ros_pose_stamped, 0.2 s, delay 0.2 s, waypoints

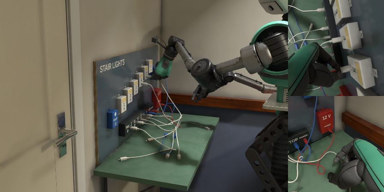R 454 -143 959, 43 41 -80, 70 -71 1, 14, tips 15 27 124, 16 68 125, 6 43 74, -10 40 66, -22 39 60. L 644 -23 1085, 68 -46 -57, 12 -69 71, 0, tips 14 -40 124, 16 -56 127, 6 -45 63, -10 -40 57, -22 -40 52. Base. Camera -159 1525 1389, 47 -85 -23, -87 -48 1
right_pose: {position: {x: 0.4537, y: -0.1428, z: 0.9593}, orientation: {x: -0.878, y: -0.363, z: -0.291, w: 0.115}}
right_gripper: {position: 0.0138}
right_thumb: {thumb_x: 0.0150, thumb_y: 0.0267, thumb_z: 0.1240}
right_index: {index_x: 0.0155, index_y: 0.0678, index_z: 0.1253}
right_middle: {middle_x: 0.0063, middle_y: 0.0431, middle_z: 0.0744}
right_ring: {ring_x: -0.0099, ring_y: 0.0402, ring_z: 0.0656}
right_little: {little_x: -0.0216, little_y: 0.0392, little_z: 0.0597}
left_pose: {position: {x: 0.6435, y: -0.0230, z: 1.0849}, orientation: {x: 0.865, y: 0.195, z: 0.315, w: 0.339}}
left_gripper: {position: 0.0000}
left_thumb: {thumb_x: 0.0136, thumb_y: -0.0400, thumb_z: 0.1240}
left_index: {index_x: 0.0158, index_y: -0.0558, index_z: 0.1266}
left_middle: {middle_x: 0.0065, middle_y: -0.0448, middle_z: 0.0633}
left_ring: {ring_x: -0.0102, ring_y: -0.0404, ring_z: 0.0571}
left_little: {little_x: -0.0215, little_y: -0.0403, little_z: 0.0517}
base: {forward: 0.0000, left: 0.0000, turn_left: 0.000}

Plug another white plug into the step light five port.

right_pose: {position: {x: 0.4545, y: -0.1418, z: 0.9583}, orientation: {x: -0.879, y: -0.361, z: -0.289, w: 0.116}}
right_gripper: {position: 0.0140}
right_thumb: {thumb_x: 0.0150, thumb_y: 0.0266, thumb_z: 0.1240}
right_index: {index_x: 0.0152, index_y: 0.0683, index_z: 0.1247}
right_middle: {middle_x: 0.0059, middle_y: 0.0434, middle_z: 0.0737}
right_ring: {ring_x: -0.0100, ring_y: 0.0401, ring_z: 0.0656}
right_little: {little_x: -0.0214, little_y: 0.0392, little_z: 0.0597}
left_pose: {position: {x: 0.6409, y: -0.0243, z: 1.0835}, orientation: {x: 0.864, y: 0.194, z: 0.317, w: 0.340}}
left_thumb: {thumb_x: 0.0162, thumb_y: -0.0549, thumb_z: 0.1184}
left_index: {index_x: 0.0195, index_y: -0.0367, index_z: 0.1197}
left_middle: {middle_x: 0.0065, middle_y: -0.0451, middle_z: 0.0630}
left_ring: {ring_x: -0.0100, ring_y: -0.0436, ring_z: 0.0556}
left_little: {little_x: -0.0215, little_y: -0.0412, little_z: 0.0508}
base: {forward: -0.0003, left: -0.0005, turn_left: -0.001}
